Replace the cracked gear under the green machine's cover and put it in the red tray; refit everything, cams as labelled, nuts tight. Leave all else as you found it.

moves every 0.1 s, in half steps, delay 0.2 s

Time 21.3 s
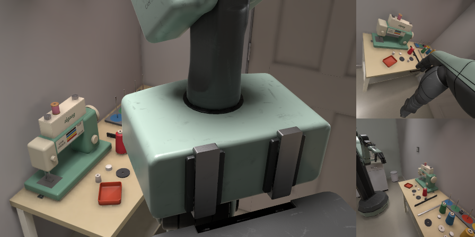C532 R491684491500600500468500595115t519487648i527625649m505626650r484626645e505695412

hold
R500496500
R500486500e500486500
R500470500e499470498
R500458500e500458500
R500450500e499454504
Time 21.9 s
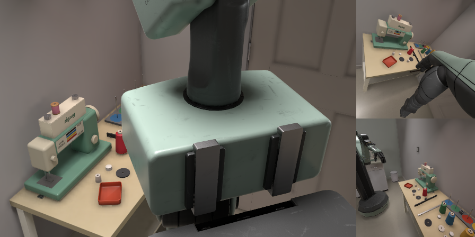C532 R491681491500600500468500595115t519487648i527625649m505626650r484626645e505693413

R500448500e500454506
R500452500e499456504
R500458500e500460500
R500462500e499460498
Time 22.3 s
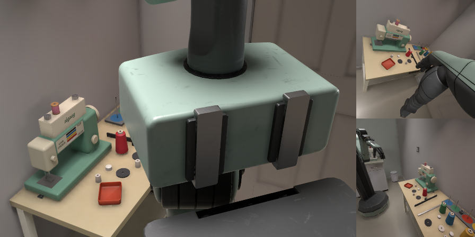C532 R491670491500600500468500595115t519487648i527625649m505626650r484626645e505683414

R499462498e499460498
R499460498e500460500
R500460500e500460500
R500460500e500460500
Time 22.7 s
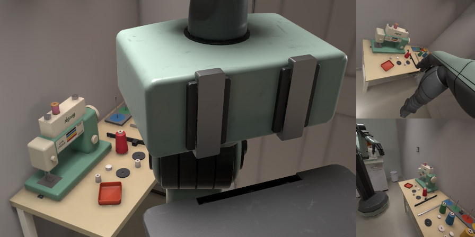C532 R491662491500600500468500595115t519487648i527625649m505626650r484626645e505674414

R500464500e501462496
R500474500e501466489
R500488500e500480492
hold
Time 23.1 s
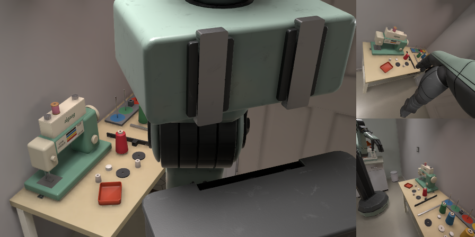C532 R491653491500600500468500595115t519487648i527625649m505626650r484626645e505665414

hold
hold
hold
hold
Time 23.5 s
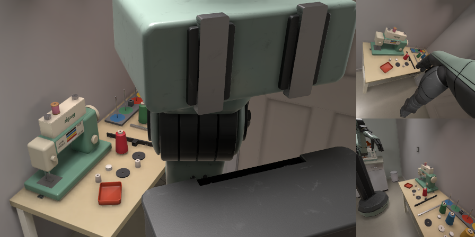C532 R491652491500600500468500595115t519487648i527625649m505626650r484626645e505663412

Ri499500500m500497500
Ri497500500m500477497r500485501
Ri494500500m501444479r500454492
Ri494500499m502434451r502428461
Rm502453446r503439441
Ri498501499m502481462r503469448
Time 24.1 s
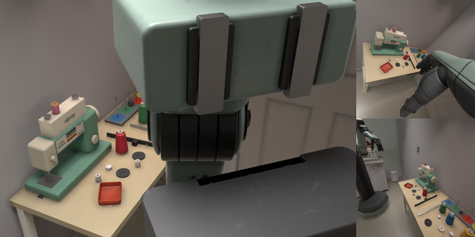C532 R491652491500600500468500595106t519487648i524625649m505599646r484608646e505663412

hold
Rm501499495r500499491
Rt500501500i499501500m500500498r500501494
R469504493500496500500t500504501i499498500
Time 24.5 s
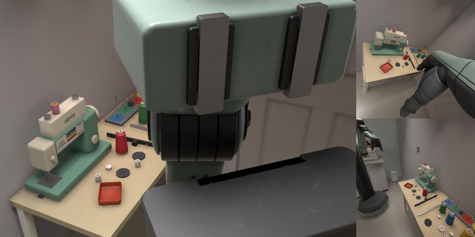C532 R491652491500600500468500595080t520487647i520620650m508552592r487547586e505663412

R426512482500490500500t500507501i500494500
R400518473500486500500t500509501i500491500
R395518469500484500500t500511501i500490500
R397518464498484501500t500511500i500490500
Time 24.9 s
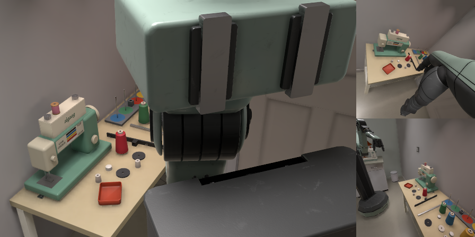C532 R484653490500600500465500594075t520491648i519617650m508552590r487548580e502664411

R403518460499484502500t500511500i500489497
R408516457501484502500t500510500i500490492
R410516452501484502500t500509496i501490487
R409518446499484502500t500510490i502491484
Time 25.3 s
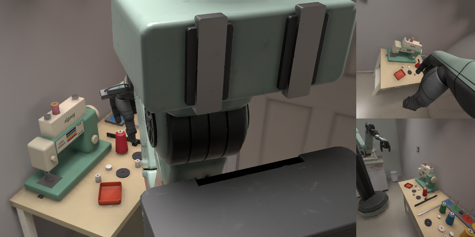C532 R461657482500600499454501589054t520504649i520603650m508552590r487548580e494666405

R409518441499484502500t501510485i502491488
R415518438500484500500t502509483i501495493
R420516434500484500500t502508489i501497498
R422516429499484502500t501504494i501497499
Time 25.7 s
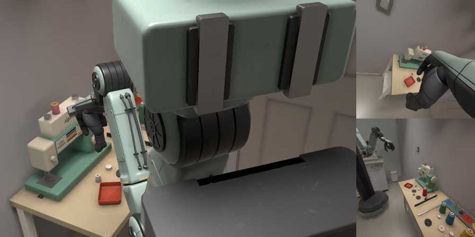C532 R440661470500600499443501582034t520518640i522589632m508552590r487548580e487668398

R426516426499484502500t500503498i500497500
R431516423500484500500i500498500
R434518418500482500500t500502500
R437516416501482502500t500501500
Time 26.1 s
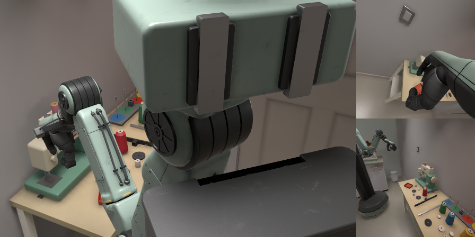C532 R423665454500600499434501575025t522525629i523585630m508552590r487548580e483670389

R443516413499482502500t500503499i500497499m500500498r500500499
R448516409499482502500t500502500i500500501m500500499r500499500
R450514409501482502500t500501500i500501500r500500501
R466510435500488500500m500500501r500500501
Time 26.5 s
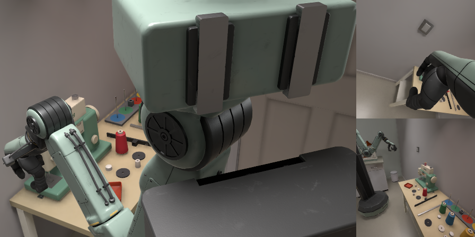C532 R408669435501600500424500565022t522527628i523584630m508552590r487548580e482672381

R488504474
hold
hold
Ri500499500
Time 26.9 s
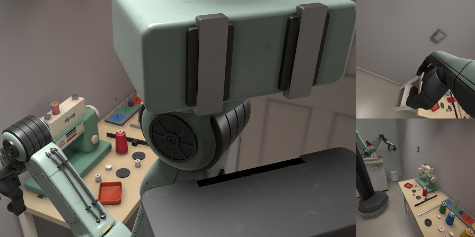C532 R401671421501600501419500558021t522528628i523585630m508552589r487548580e483672376

hold
B500500499
B502500494
B505500485
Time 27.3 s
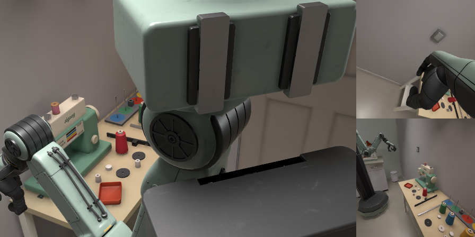C532 R401671422500600500419500558021t522528628i523584630m508552590r487548580e483672376

B509500475
B512500466
R500500506 B515499458
R501500504 B517499451
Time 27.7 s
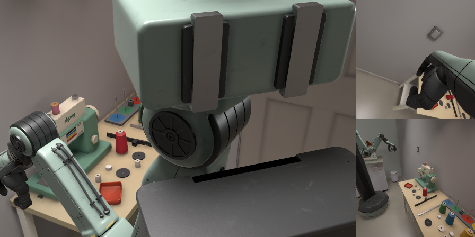C532 R404671428500600501421500562021t522528628i523584630m508552590r487548580e483672379

B518499447
B520499442
B521499438
B522499437
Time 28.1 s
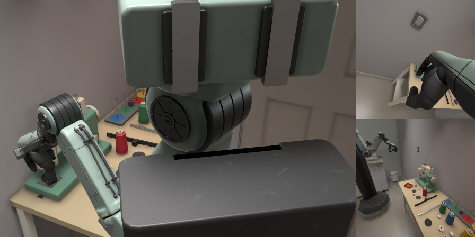C532 R416671451500600500431500572021t522528628i523584630m508552590r487548580e487672390

B522499437
B522499438
R502500499 B521499440
B519499444
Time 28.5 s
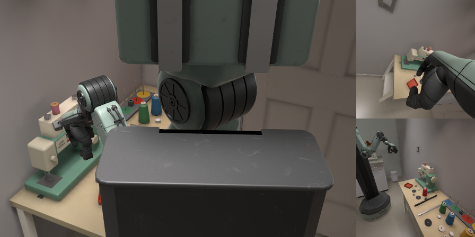C532 R436671477500600500446500584021t522528628i523584630m508552590r487548580e494672404

B517499449
B515499457
B513499465
R498500499 B510499473
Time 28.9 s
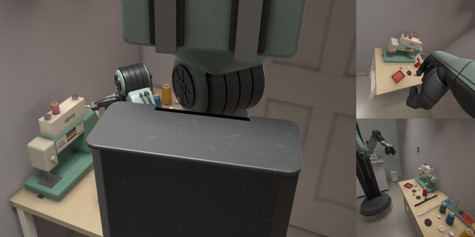C532 R459671496500600500462500592021t522528628i523584630m508552590r487548580e503672414

B506499481
B503500491
R497498497 B503500498
B506500500
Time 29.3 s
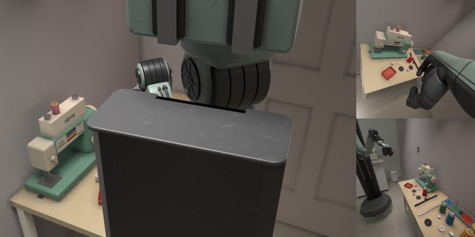C532 R471671505500600500470500596021t522528628i523584630m508552590r487548580e508672419

B512500500
B519500501
B525500501
B531500501
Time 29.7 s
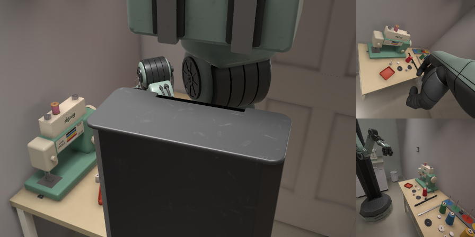C532 R472671507500600500471500596021t522528628i523584630m508552590r487548580e509672422

B536500501
B541500500
B546500500
B550500500
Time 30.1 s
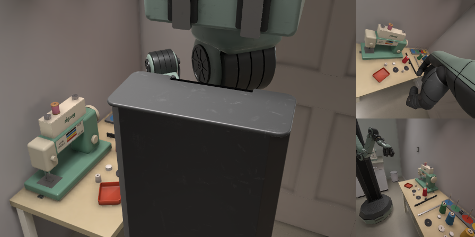C532 R477671520500600500471500596021t522528628i523584630m508552590r487548580e513672434

B553500500
B556500500
B559500500
B562500500
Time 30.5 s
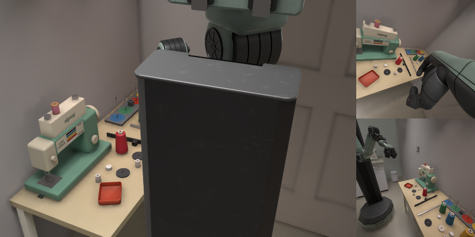C532 R483671538500600500471500596021t522528628i523584630m508552590r487548580e521672455

B563500499
B563500499
B563500500
B563500500
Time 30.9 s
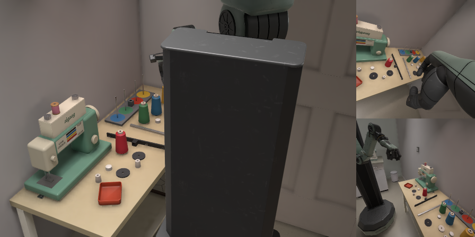C532 R493671567500600500471500596021t522528628i523584630m508552590r487548580e529672481

B562500500
B560500499
B558500499
B555500500
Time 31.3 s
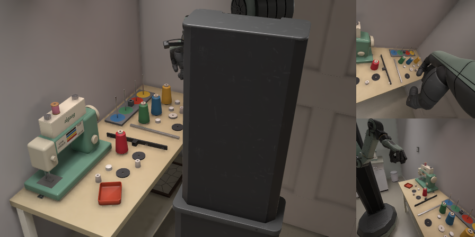C532 R502671593500600500471500596021t522528628i523584630m508552590r487548580e539672508

B552500500
B548500500
B543500500
B538500500
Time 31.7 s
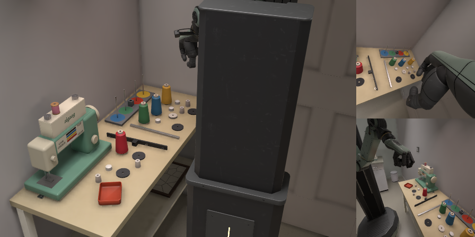C532 R511671617500600500471500596021t522528628i523584630m508552590r487548580e547672531

B534500499
B528500499
B522500500
R499498496 B516500500
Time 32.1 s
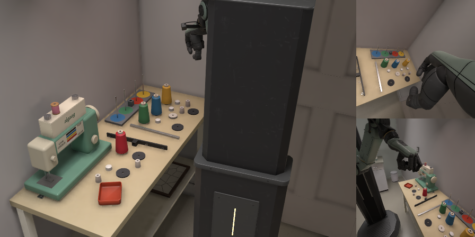C532 R516671634500600500471500596021t522528628i523584630m508552590r487548580e553672548

B510500500
hold
B501500504
B502500511
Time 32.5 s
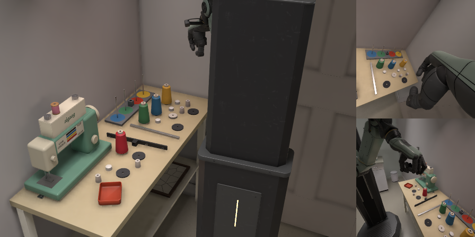C532 R519671641500600500471500596021t522528628i523584630m508552590r487548580e555672555

B505500519
B507500527
R499502504 B509500535
B511500542
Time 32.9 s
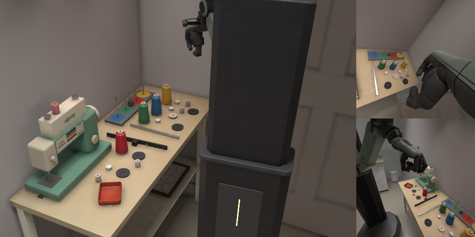C532 R515671640500600500468500595021t522528628i523584630m508552590r487548580e554672556

R498500499 B512500547
B513500552
B514500557
R500500500 B516501561
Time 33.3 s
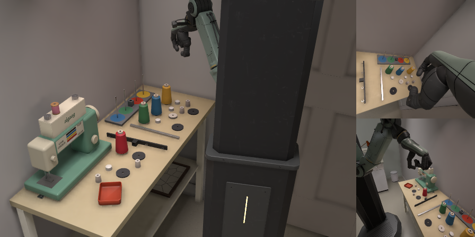C532 R501671639500600500457500590021t522528628i523584630m508552590r487548580e550672560

B517501564
B517501565
B517501566
B517501566
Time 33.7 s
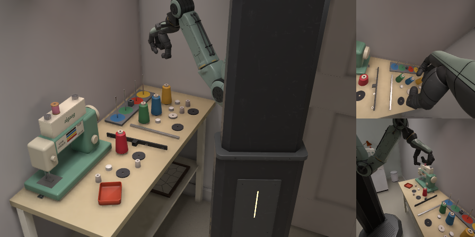C532 R480671633500600500441500581021t522528628i523584630m508552590r487548580e543672564

B516501565
B516501563
B515501559
B514501555
